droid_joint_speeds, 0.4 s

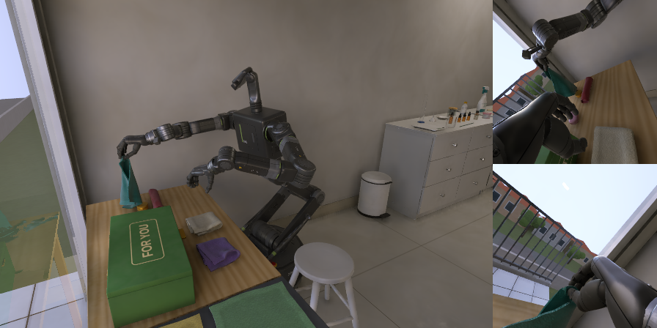R joints 95 10 -73 70 8 -87 75, 747 -86 987, 53 -24 -82, 74 -34 58, 0, tips 15 42 122, 20 58 126, 4 56 125, -13 51 122, -28 53 109. L joints 70 62 -48 99 110 -65 -40, 520 232 894, 10 -24 -97, -37 89 -26, 46, tips 15 -16 125, 21 -77 126, 4 -77 126, -13 -77 121, -28 -79 110. Torso joints 177. Base. Camera 1001 1274 1419, -53 -77 -35, -82 57 -1

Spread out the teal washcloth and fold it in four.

[-0.23, -0.09, 0.32, -0.07, -0.27, 0.03, -0.20, 1.00, 0.000, 0.000, 0.000, 0.000, 0.000, 0.000, 0.000, -0.003, 0.000, 0.000, -0.002, 0.000, 0.002, -0.002, 0.000, -0.11, -0.02, -0.04, -0.05, -0.01, 0.06, -0.09, 0.52, 0.000, 0.000, 0.000, 0.000, 0.000, 0.000, 0.000, 0.000, 0.000, 0.000, 0.000, 0.000, 0.000, 0.000, 0.000, 0.035, 0.000, 0.000, 0.000]
